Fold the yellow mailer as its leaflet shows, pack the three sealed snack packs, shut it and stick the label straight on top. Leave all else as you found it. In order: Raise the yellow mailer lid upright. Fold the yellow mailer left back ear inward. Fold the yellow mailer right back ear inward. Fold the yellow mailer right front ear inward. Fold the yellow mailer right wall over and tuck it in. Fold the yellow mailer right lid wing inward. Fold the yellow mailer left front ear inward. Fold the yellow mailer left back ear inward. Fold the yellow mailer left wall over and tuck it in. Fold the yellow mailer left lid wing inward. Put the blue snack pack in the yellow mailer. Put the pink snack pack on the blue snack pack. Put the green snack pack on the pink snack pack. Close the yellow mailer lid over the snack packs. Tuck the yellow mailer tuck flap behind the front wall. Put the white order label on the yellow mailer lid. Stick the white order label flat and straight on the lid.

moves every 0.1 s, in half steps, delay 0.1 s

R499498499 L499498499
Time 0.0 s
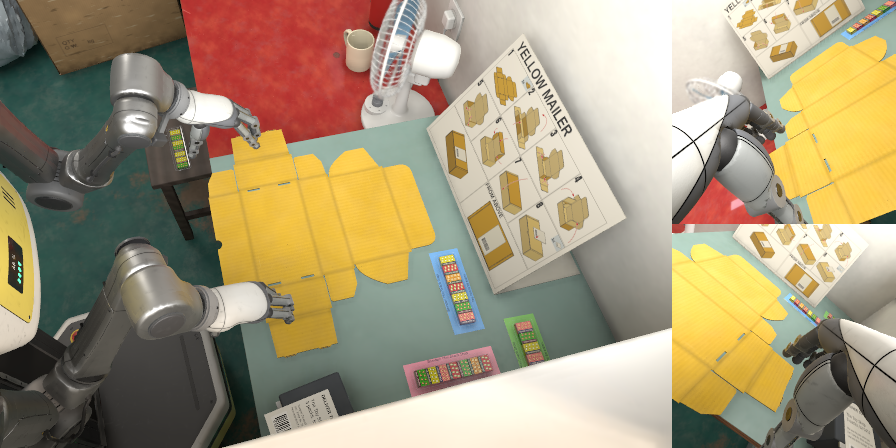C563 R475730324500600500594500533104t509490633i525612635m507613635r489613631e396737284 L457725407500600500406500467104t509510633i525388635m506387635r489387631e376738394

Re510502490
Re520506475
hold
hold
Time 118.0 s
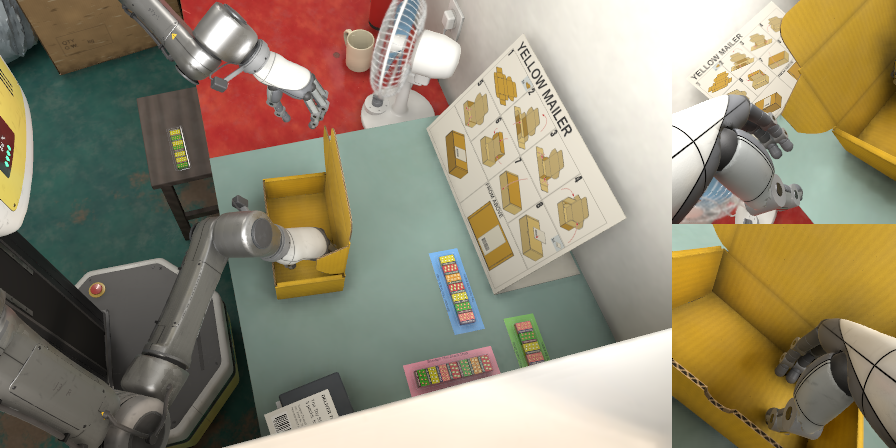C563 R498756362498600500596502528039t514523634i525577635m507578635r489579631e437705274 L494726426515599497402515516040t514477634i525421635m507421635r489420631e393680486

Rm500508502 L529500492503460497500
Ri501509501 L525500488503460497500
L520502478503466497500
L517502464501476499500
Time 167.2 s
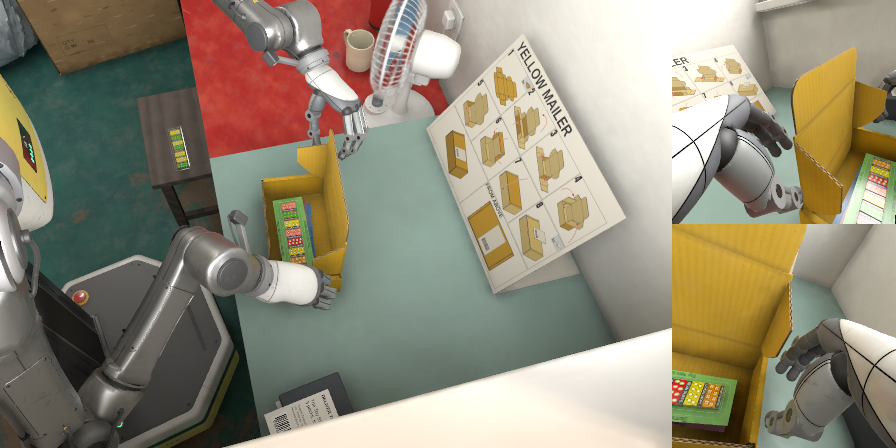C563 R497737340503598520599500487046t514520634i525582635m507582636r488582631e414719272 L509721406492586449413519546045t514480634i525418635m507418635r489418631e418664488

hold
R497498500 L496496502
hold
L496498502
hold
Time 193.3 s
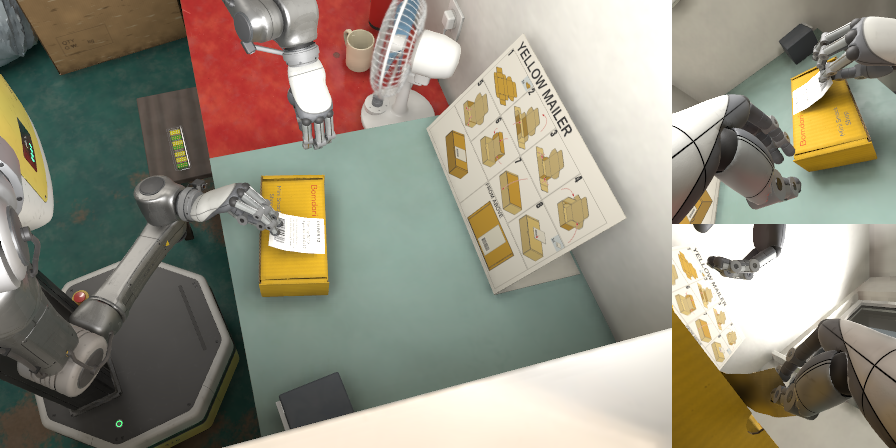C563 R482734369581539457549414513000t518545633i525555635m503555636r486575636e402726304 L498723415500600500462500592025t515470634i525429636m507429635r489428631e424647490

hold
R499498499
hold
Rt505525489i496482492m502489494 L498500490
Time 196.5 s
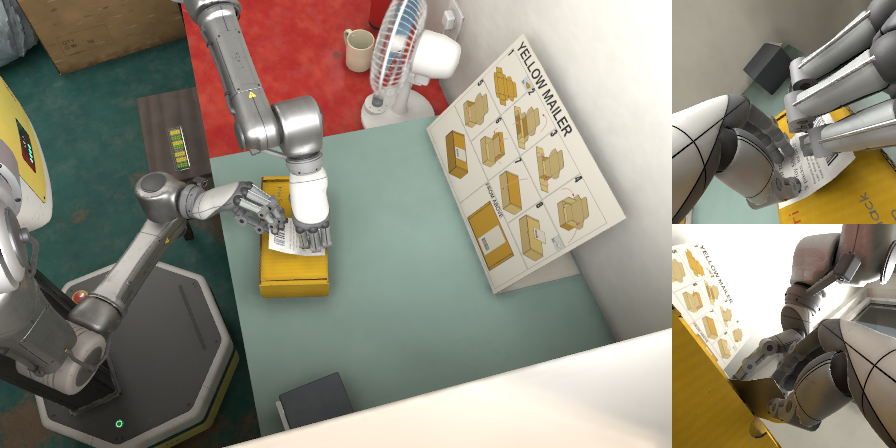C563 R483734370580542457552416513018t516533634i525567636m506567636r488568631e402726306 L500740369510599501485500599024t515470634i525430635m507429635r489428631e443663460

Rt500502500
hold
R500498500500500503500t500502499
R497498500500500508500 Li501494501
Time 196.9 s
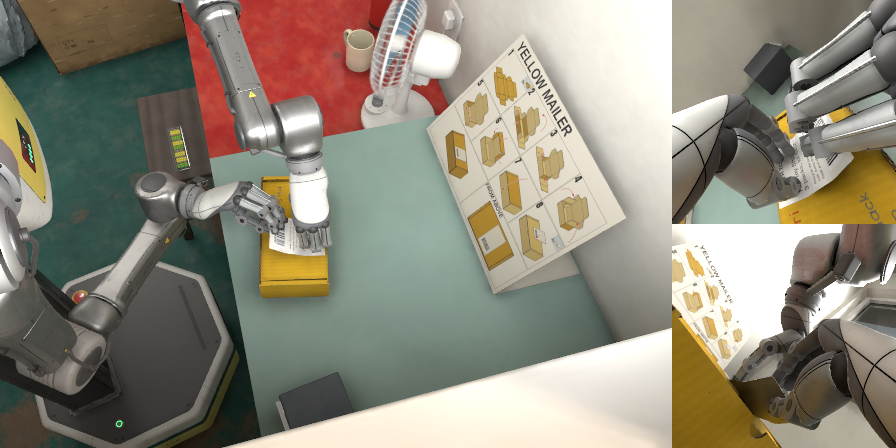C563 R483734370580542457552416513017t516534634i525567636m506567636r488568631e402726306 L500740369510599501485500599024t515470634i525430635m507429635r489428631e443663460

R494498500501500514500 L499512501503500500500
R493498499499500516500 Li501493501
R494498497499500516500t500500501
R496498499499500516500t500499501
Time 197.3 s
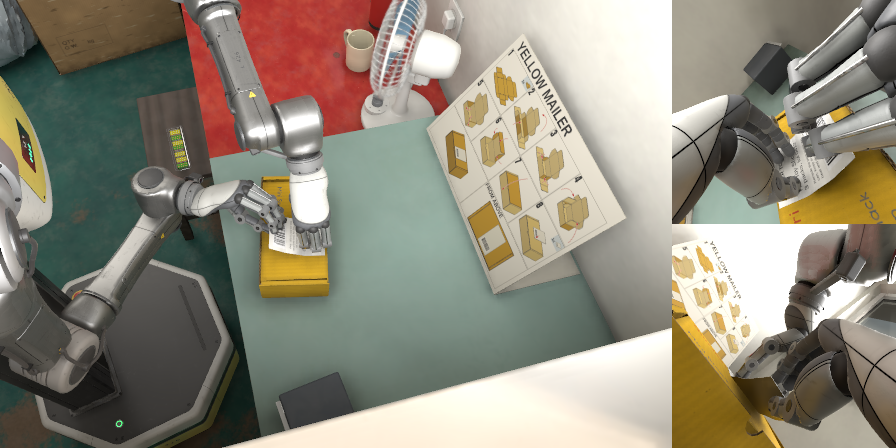C563 R482734370576549457559421514015t516535634i525567636m506567636r488568631e399725306 L500740369510599501485500599023t515469634i525430635m507429635r489428631e443663460

R496498499499500516500 Li500494502
R494498500501500517500e490498505 Lt500501500
R493498499499500516500e499500501 Li500493502
R489496498499500513500e501500499
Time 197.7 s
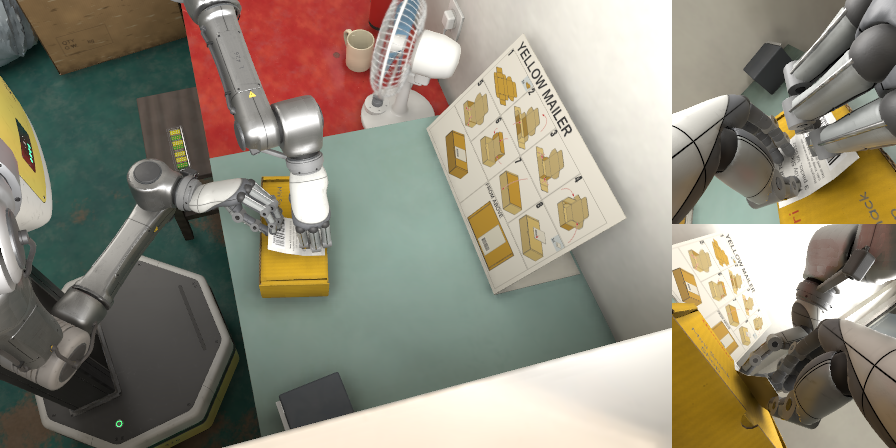C563 R481734370569558457569429514016t516535634i525567636m506567636r488568631e395725307 L500740369510599501485500599023t515469634i525430635m507429635r489428631e443663460

R483496498499500510500e499500499
R480496498500500508500 Lt500501500
R481492485506502505500 Li501492502
R483488454518508501500
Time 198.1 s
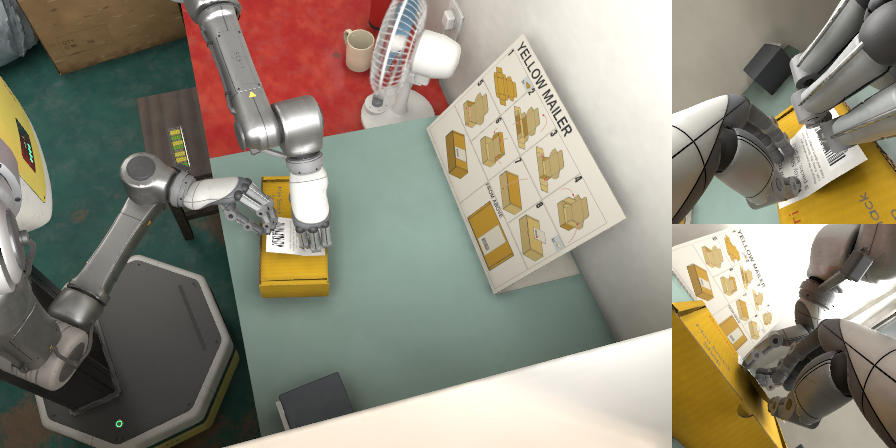C563 R478734370564563456574435515016t516535634i525567636m506567636r488568631e394725307 L500740369510599501486500599024t515469634i525430635m507429635r489428631e443663460

R485484428531514496500
R484482420535516492500 Li501492502
R484482417535516492500e494490429
R484482420534514493500e506490423 Li501491502
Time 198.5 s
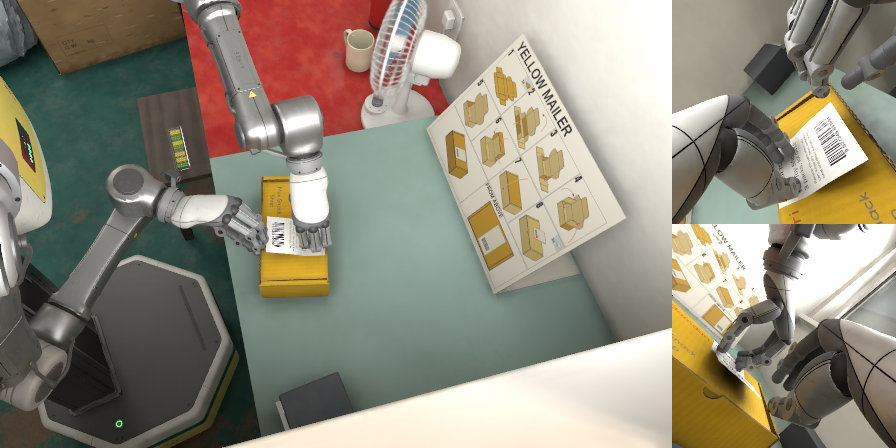C563 R474731357562570465574433495016t516535634i525567636m506567636r488568631e388723297 L500740369510599501485500599024t515470634i525430635m507429635r489428631e443663460

R487486431528514493500e493486439
R490490452520510496500
R495494473510506498500
Li501490502
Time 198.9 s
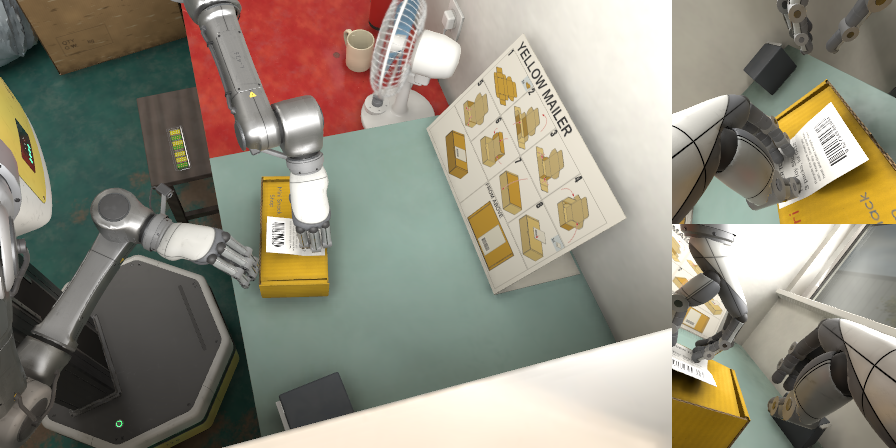C563 R472728343562574475570433475016t516535634i525567636m506567636r488568631e387720284 L500740369510599501485500599024t515470634i525430635m507429635r489428631e443663460

R500500497501502499500
Li501490503
hold
L499506499
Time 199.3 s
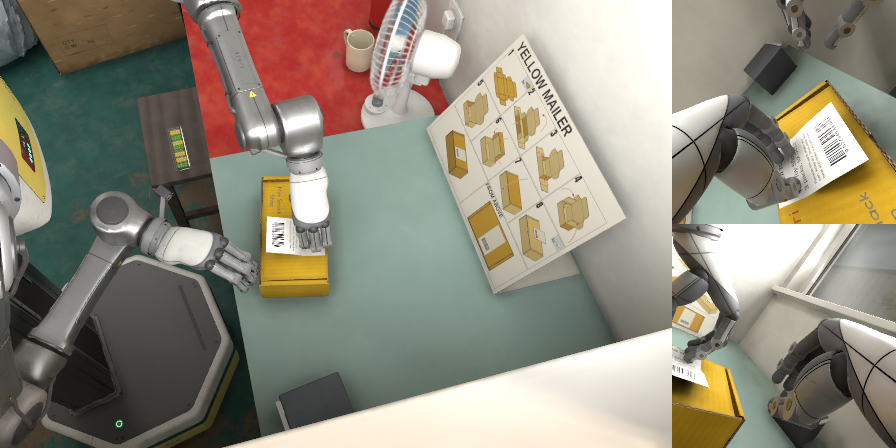C563 R471728342562574476569433472016t516535634i525567636m506567636r488568631e386719283 L500740369510599501485500599024t515470634i525430635m507429635r489428631e443663460

L500492497i501489502
L490484493
L462484494i500497500
L448492498i499507498
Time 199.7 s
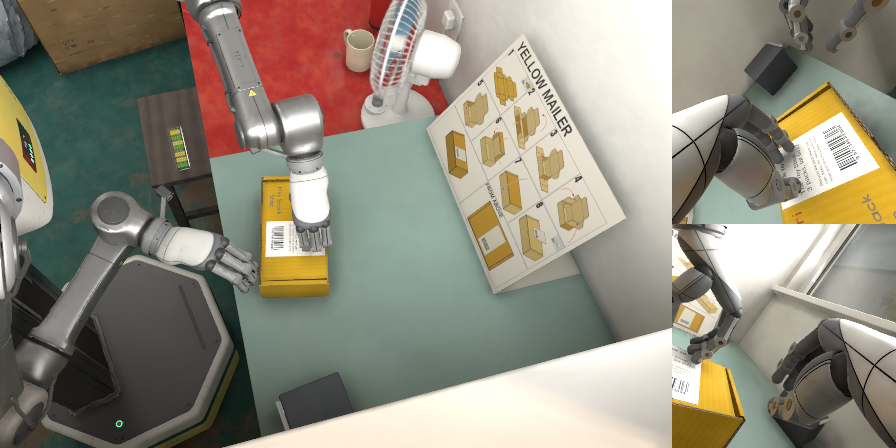C563 R472728342562574475569433472016t516535634i525567636m506567636r488568631e386719283 L499738368510599502485500599029t515470634i526420638m507429635r489428631e443662460

L465504500i499509498e490508510
L487516499e499506499
L499520499
hold
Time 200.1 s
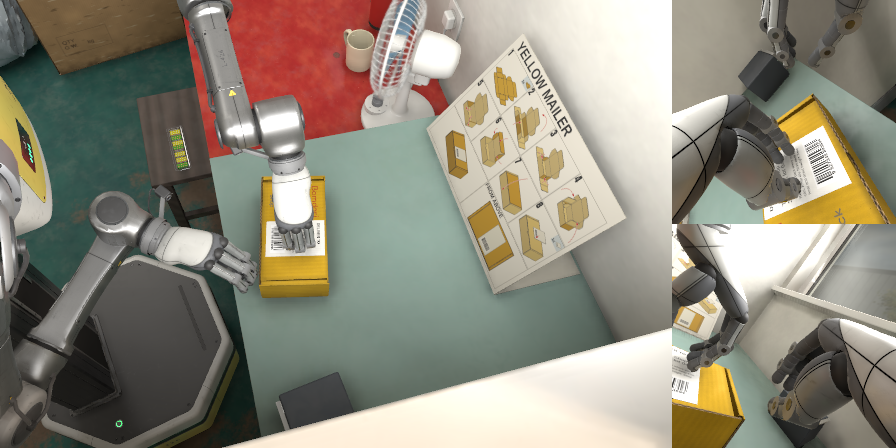C563 R471728342562574475569433472016t516535634i525567636m506567636r488568631e386719283 L492739368511599502485499599026t515470634i525428636m507429635r489428631e441664463

L499490501
L486480503
L456482500
R497498500 L443494499
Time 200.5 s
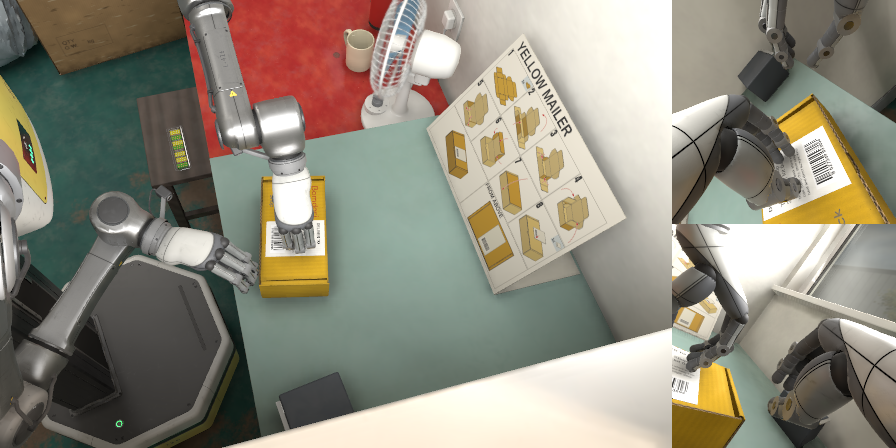C563 R472728342562574476569433472016t516535634i525567636m506567636r488568631e386719283 L492738368510599502485499599025t515470634i525429636m507429635r489428631e441664464

L463506499
L487516499
L499520499
hold
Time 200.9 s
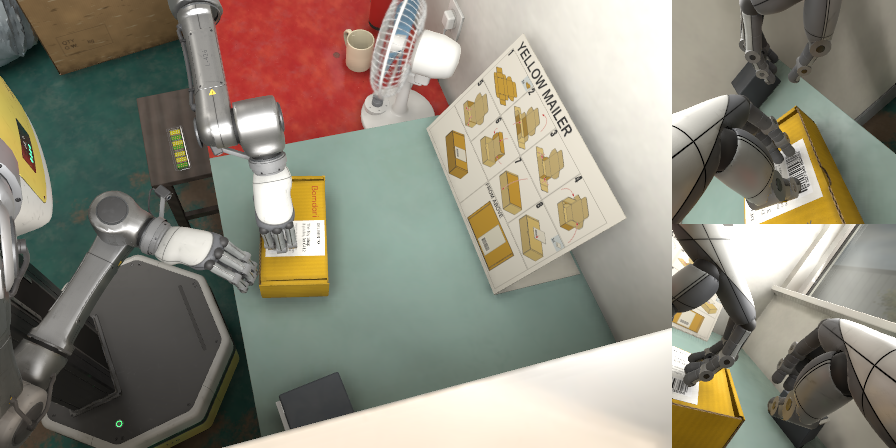C563 R471728342562574475569433472016t516535634i525567636m506567636r488568631e386719283 L484739368510599502485499599025t515470634i525429636m507429635r489428631e437667466

L499492499
L497484509503500503500
L494484524512498508500
L491492530516498512500
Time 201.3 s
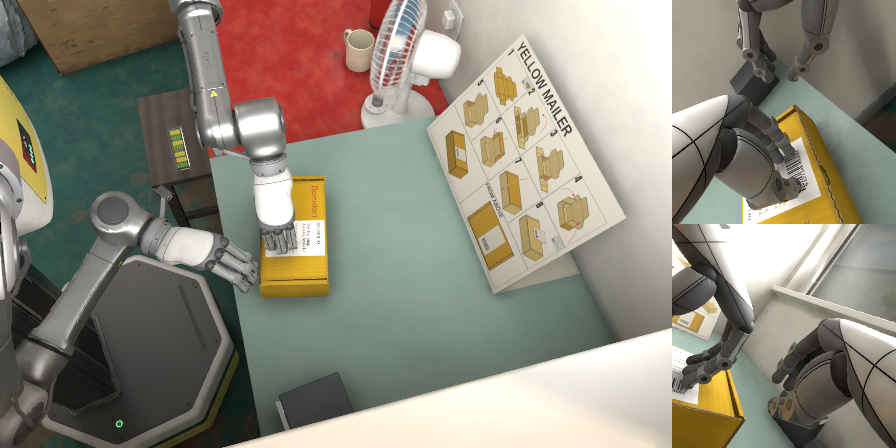C563 R472728342562574476569433472016t516535634i525567636m506567636r488568631e386719283 L484739368509600503485499599025t515470634i525429636m507429635r489428631e437667466

L492504520512500508500
L496512507
L497514500
L500506500
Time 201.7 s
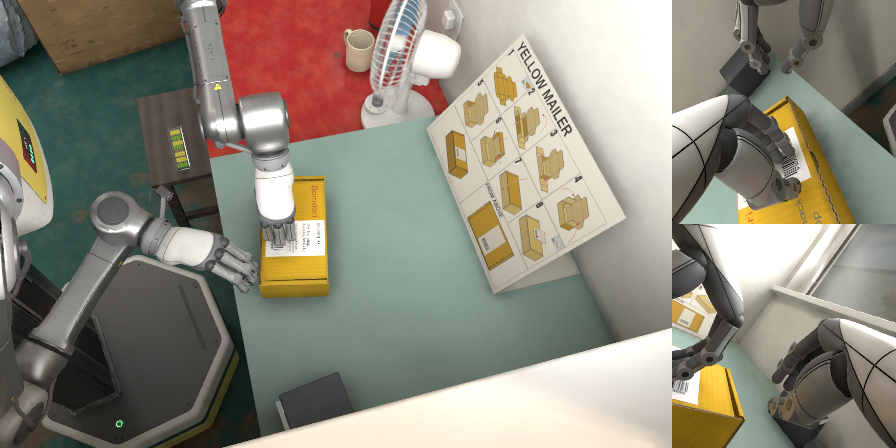C563 R472728342562574476569433472016t516535634i525567636m506567636r488568631e386719283 L483739373504599511485490598025t515470634i525429636m507429635r489428631e439663467

L506490500
L527482500
L567486502
L581496501
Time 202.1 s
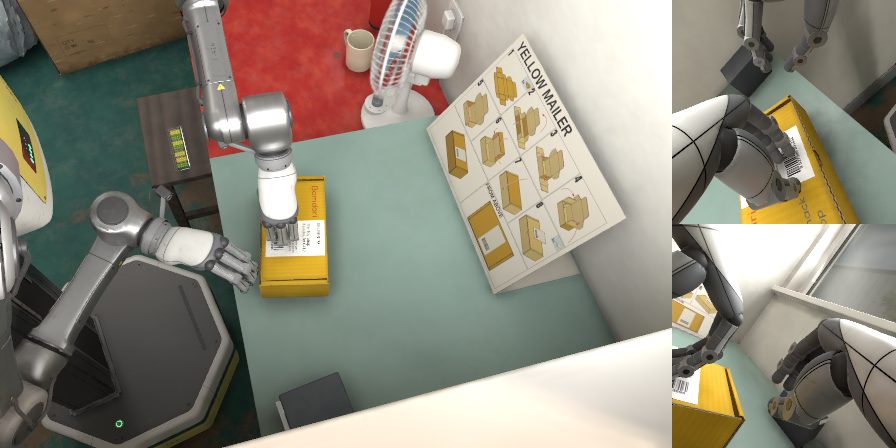C563 R471728342562574475569433472016t516535634i525567636m506567636r488568631e386719283 L485738373504599511485490598025t515470634i525429636m507429635r489428631e441661466

L550504500
L511510500
L496514502
L494504500
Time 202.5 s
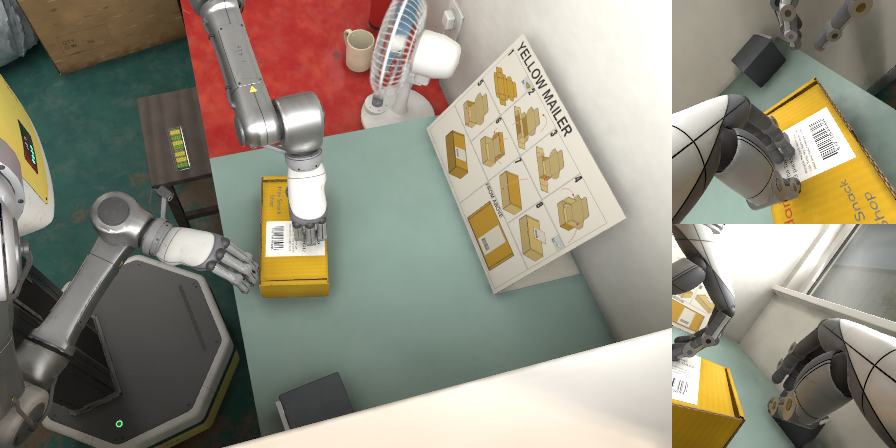C563 R472728342562575476569433472016t516535634i525567636m506567636r488568631e386719283 L497739373503599511485490598025t515470634i525429636m507429635r489428631e445659460

L496484502
L497472500
L497476500
hold
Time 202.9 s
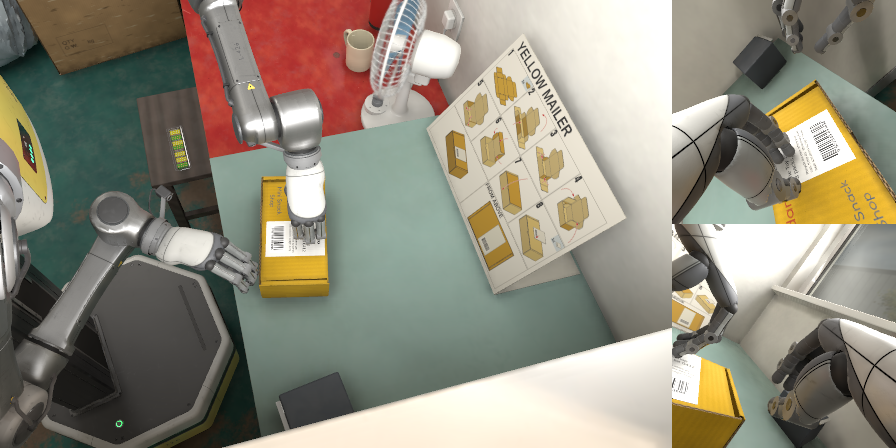C563 R472728342562574475569433472016t516535634i525567636m506567636r488568631e386719283 L496736373504599510485490598025t515470634i525429636m507429635r489428631e445658461

hold
hold
R496484496t500498500i500502500m500502500r500501500 L498462528t500503500i500497500m500497500r500497500
R494470492t499494500i500506500m500505500r500505500 L498428561t499506500i500493500m500493500r500494500e487440556
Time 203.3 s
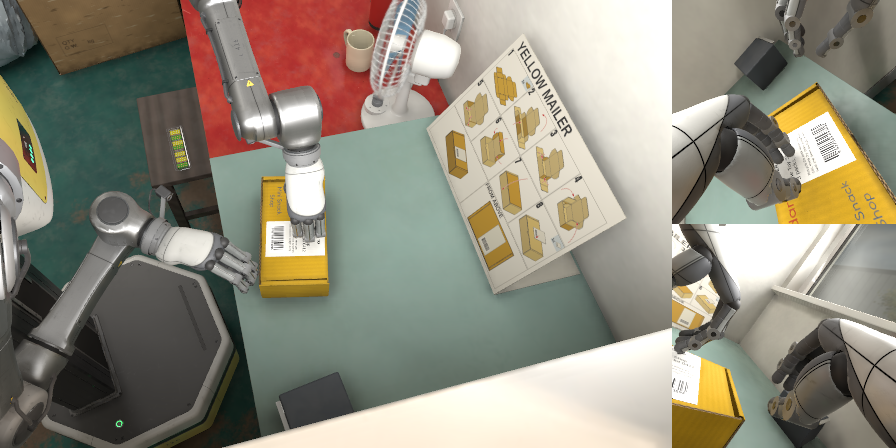C563 R472728342562574476569433472016t516535634i525567636m506567636r488568631e386719283 L496735373504599511485490598025t515470634i525429636m507429635r489428631e445657461

R491466492t499491500i500509500m500508500r500508500 L496428586t499509500i500490500m500490500r500491500
R491468492t498489500i500511500m500510500r500511500 L492448599t498511500i500489500m500489500r500489500
R491472492t498489500i500511500m500511500r500511500 L493462608t498511500i500489500m500489500r500489500
R493476493t498489500i500511500m500511500r500511500 L496470611r500492500
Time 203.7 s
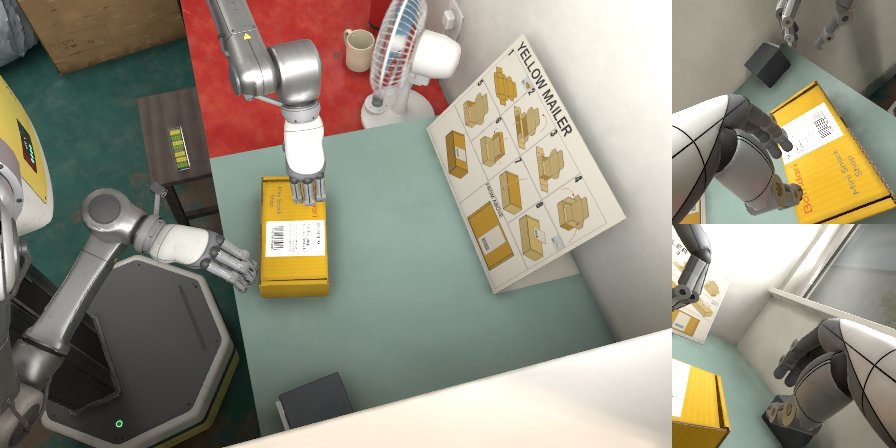C563 R470722340562575476569433472033t515526635i525575636m506575636r488576631e384719282 L496722390504599510485490598043t514479634i525419636m507419635r489419631e439646475

R494480492 L496472611
R495482493 L496474608e450470554
R496484496 L495478594e458472543
R496486496 L496482572
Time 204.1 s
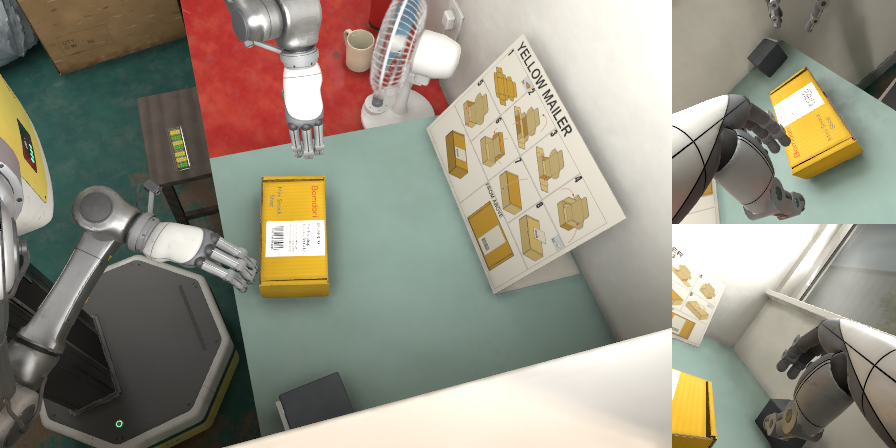C563 R469717339562575476569433472054t513516635i525586636m506585636r488586631e383718282 L495717413504599510485491598058t513486634i525412636m507412635r489411631e428640488

L497490541
hold
R500498497 L499498499
hold
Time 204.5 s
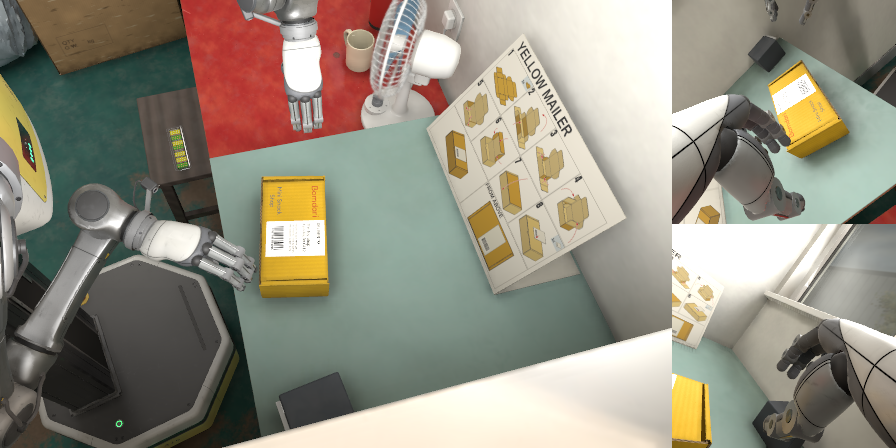C563 R469716339562574475569433472054t513515635i525586636m506586636r488586631e383718282 L494714424504599510485490598058t512487634i525412636m507412635r489411631e423637492

hold
hold
hold
L499498499
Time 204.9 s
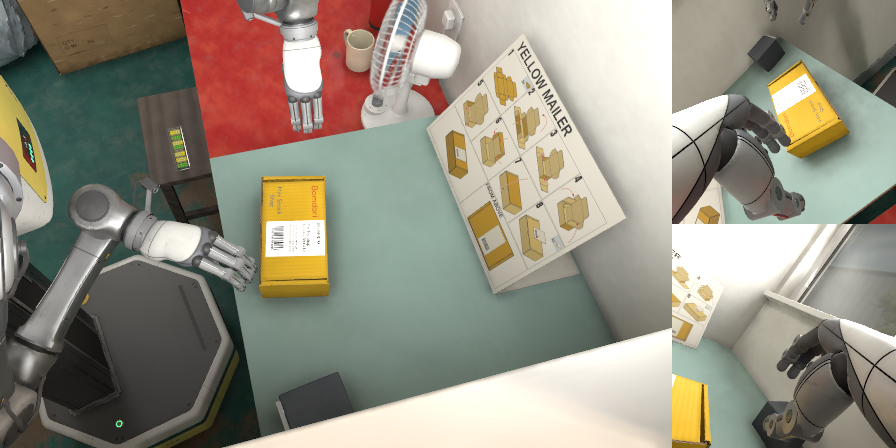C563 R469715338562574475569433472054t513515635i525586636m506586636r488586631e383718282 L494714423504599511485490598058t512487634i525412636m507412635r489411631e424637492

hold
hold
hold
hold
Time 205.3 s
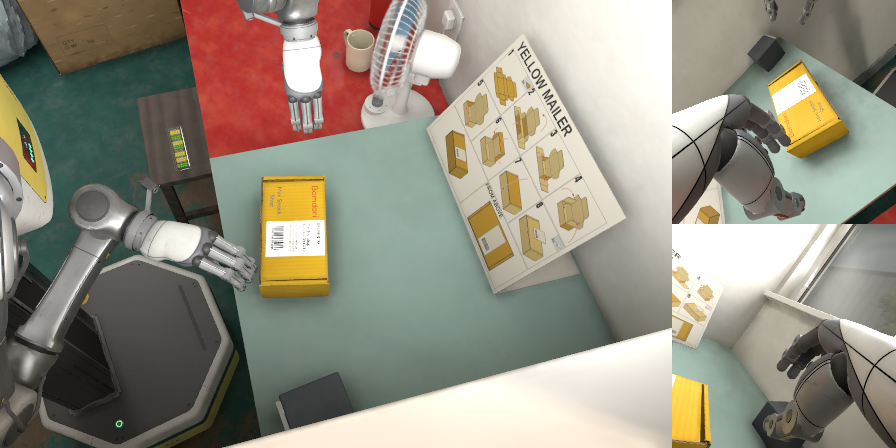C563 R469715338562574475569433472054t513515635i525586636m506586636r488586631e383718282 L494714423504599511485490598058t512487634i525412636m507412635r489411631e424637492

done
